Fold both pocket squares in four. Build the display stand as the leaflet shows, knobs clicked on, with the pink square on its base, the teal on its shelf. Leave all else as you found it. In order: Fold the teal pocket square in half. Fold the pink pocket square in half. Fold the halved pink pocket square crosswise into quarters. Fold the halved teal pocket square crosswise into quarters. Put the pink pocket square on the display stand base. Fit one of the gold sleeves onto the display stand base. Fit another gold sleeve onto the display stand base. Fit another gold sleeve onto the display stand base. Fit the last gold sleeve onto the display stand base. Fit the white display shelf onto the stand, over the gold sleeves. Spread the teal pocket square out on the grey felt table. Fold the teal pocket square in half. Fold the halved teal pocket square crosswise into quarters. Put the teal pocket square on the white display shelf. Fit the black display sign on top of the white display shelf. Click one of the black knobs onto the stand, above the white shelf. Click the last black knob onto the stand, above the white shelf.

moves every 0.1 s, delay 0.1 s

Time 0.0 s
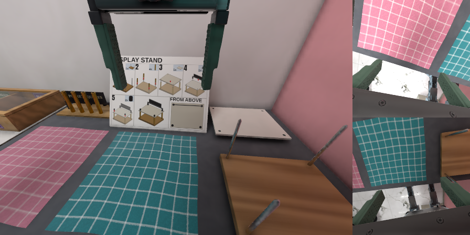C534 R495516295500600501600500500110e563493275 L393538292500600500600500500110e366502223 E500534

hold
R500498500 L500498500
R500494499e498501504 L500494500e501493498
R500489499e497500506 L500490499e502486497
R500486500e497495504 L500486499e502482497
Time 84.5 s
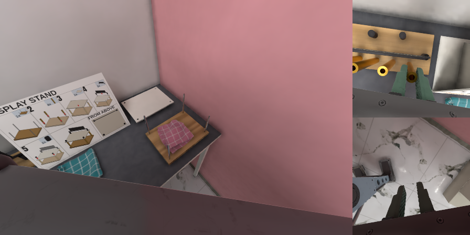C550 R578724219500600500599500486022e619604219 L320617298486597522584500555017e355549215 E508550

L542465504500505500500e503498489
L553473506500506499500e502500493
L557477507500507499500e501500496
L557477507500507499500e499498503
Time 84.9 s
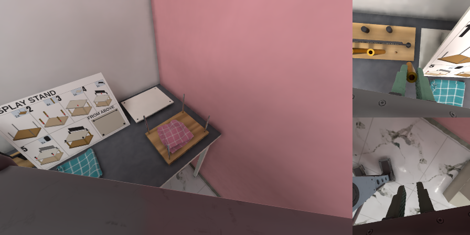C550 R578724218500600500599500486022e619604219 L337601299487597523587500548017e356547210 E508550

L558479506499507499500e498498507
L558479506500507500500e497498511
L558479506500508500500e496499516
L558477507500508499500e495497524
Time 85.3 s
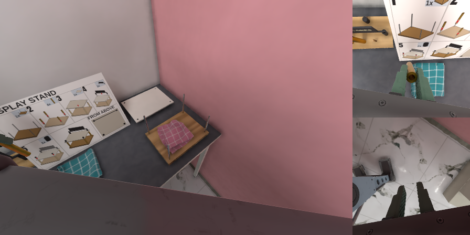C550 R578724218500600500599500486022e619604219 L362592302489597524592500539017e355546213 E508550

L558479507499507499500e494497530
L558479507500507499500e496497538
L557481510500507499500
L556483514499507499500
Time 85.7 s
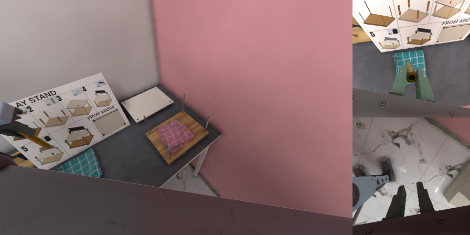C550 R578724219500600500599500486022e619604219 L387582305492596525596500529017e353545225 E508550

L555488521499508500500
L555492526500508500500
L553496531500507499500
L551498533500507499500
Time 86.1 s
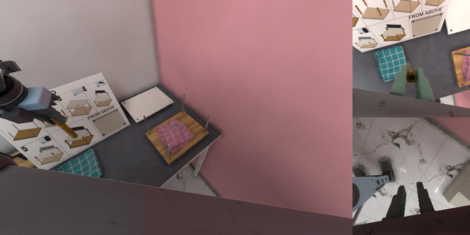C550 R578724219500600500599500486022e619604219 L411576314495597525598500518017e355541252 E508550

L551499534500507500500e527492560
L551499534501507500500e532491555
L550498534501507500500e535493550
L550498534500508500500e538495546
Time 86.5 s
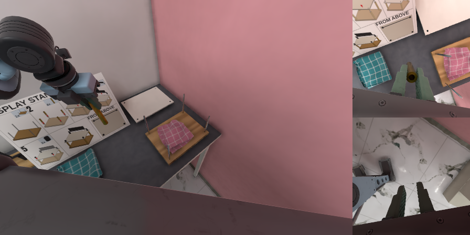C550 R578724219500600500599500486022e619604219 L434575328498597526600500507017e368537279 E508550

L550499534500508499500e542495542
L551498534501507499500
L551499534501507500500
L550499534501507500500
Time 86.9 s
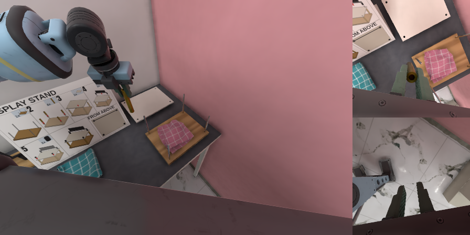C550 R578724219500600500599500486022e619604219 L457575343501597525600500496017e386535298 E508550

L550498535501507499500
L550498535501507499500
L551498535501508500500e554495518
L550498534501508500500e556494514
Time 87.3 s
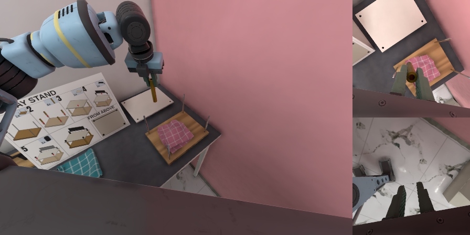C550 R578724219500600500599500486022e619604219 L479574358504597525599500486017e409535311 E508550

L549497534501507499500
L546499533501506499500
L538498528501505500500
L528499521501504500500
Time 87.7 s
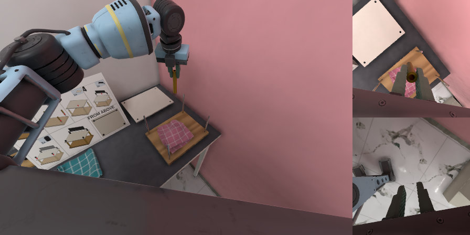C550 R578724219500600500599500486022e619604219 L501573372507597524597499475017e435533315 E508550

L515499512
L504499504501501500500
L499499501
hold
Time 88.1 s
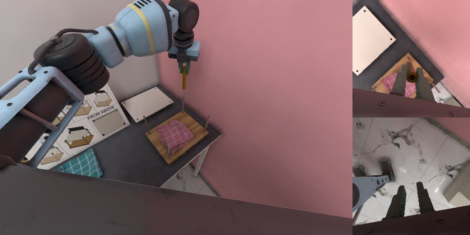C550 R578724219500600500599500486022e619604219 L509573378507597525596500471017e447533314 E508550

hold
hold
L501509504
L503519507
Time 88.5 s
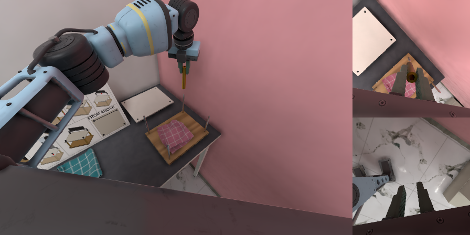C550 R578724219500600500599500486022e619604219 L509573378507597525596500471017e447533315 E508550

L504524506
L502521504
L500515501
L500509500
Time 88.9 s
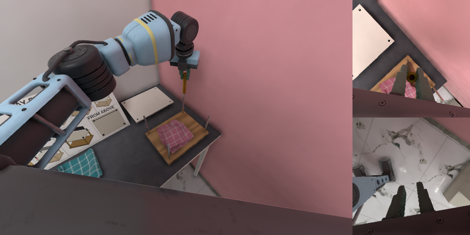C550 R578724219500600500599500486022e619604219 L510583380507597525596500471017e450538315 E508550

L500511500
L500513500
L500514500
hold
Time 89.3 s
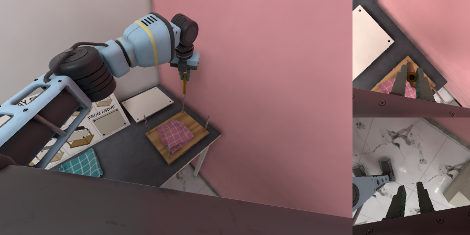C550 R578724219500600500599500486022e619604220 L511583381508596526596500471017e449539315 E508550

hold
L500510501
L500507501
L500506500
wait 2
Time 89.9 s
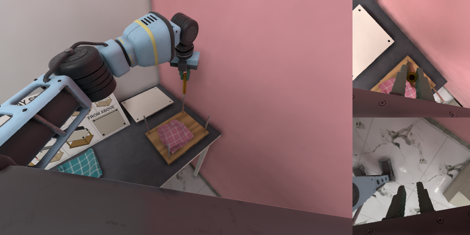C550 R578724219500600500599500486022e619604219 L511583381507596525596500471017e449539315 E508550

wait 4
L499505500
hold
L500504500
L501504501
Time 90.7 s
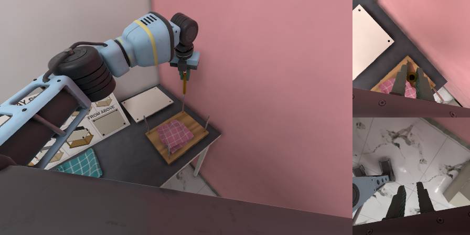C550 R578724219500600500599500486022e619604219 L510583381508596525596500471017e449539315 E508550

L501504500
L501504499
L501504498
hold
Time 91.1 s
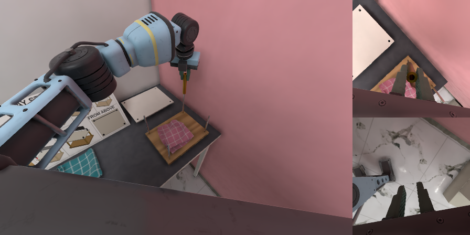C550 R578724219500600500599500486022e619604219 L511583381507596526596501471017e450539315 E508550

L500505498
L499505498
hold
L499504499
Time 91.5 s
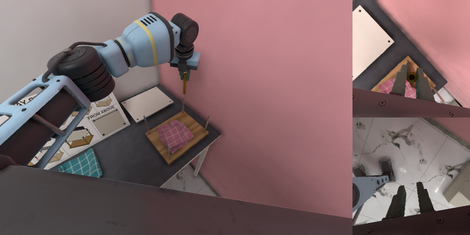C550 R578724219500600500599500486022e619604219 L510583380508596526596500471017e449539315 E508550

L498505499
L498505500
hold
L499504501
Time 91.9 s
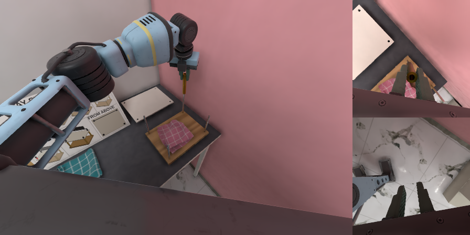C550 R578724219500600500599500486022e619604219 L510583381508596526596500471017e448539315 E508550

L499504502
hold
L500505501
L501504502
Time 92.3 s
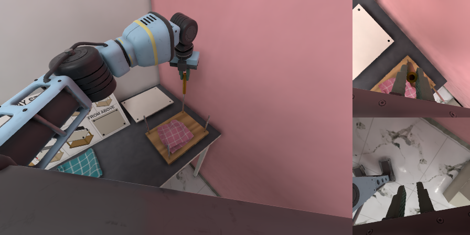C550 R578724219500600500599500486022e619604219 L510583381508597525596500471017e449539315 E508550

L501504502500500500500
L502504501
L502504500
L503504500
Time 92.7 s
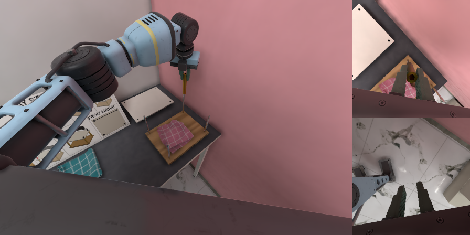C550 R578724219500600500599500486022e619604219 L511583381507597525596500471017e451539315 E508550

L503504500
L503504498
hold
L501504498
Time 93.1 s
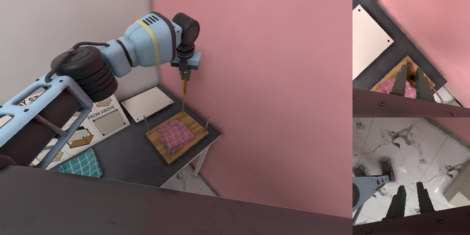C550 R578724219500600500599500486022e619604219 L511583380507596526596501471017e450539315 E508550

L500504497
L499504497
L498504498
L497505498
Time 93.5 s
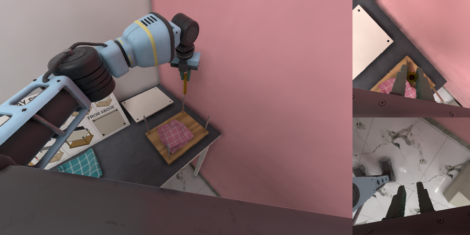C550 R578724219500600500599500486022e619604219 L511583380508596526596500471017e449539315 E508550

L497504498
L496505499
L499501501
L501500500
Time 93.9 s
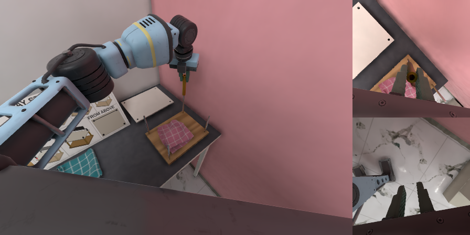C550 R578724219500600500599500486022e619604219 L510584379508597525596499471017e448540315 E508550

L501502500
L501504500500500499500
L500505500
L500504500
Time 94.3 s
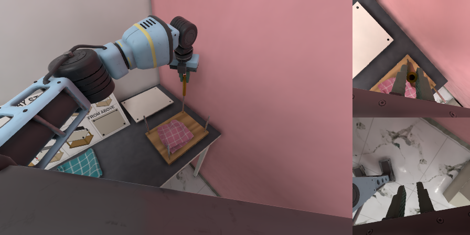C550 R578724219500600500599500486022e619604219 L510585380508597525596499471017e448540315 E508550

L500504500499500500500
L500505500
L500505500
L500505500
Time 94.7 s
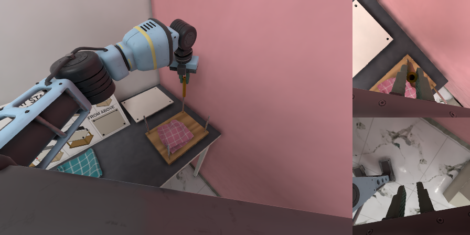C550 R578724219500600500599500486022e619604219 L510587380509597524596499471017e448541315 E508550

L500504499
L500504499
L501505500499500499500
L501505500
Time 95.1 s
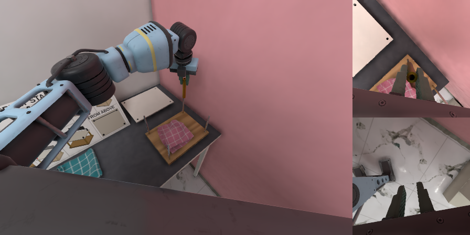C550 R578724219500600500599500486022e619604219 L510589380509597524596499471017e448542315 E508550

L501504499
L501504499
L500505499500500500500
L500504500
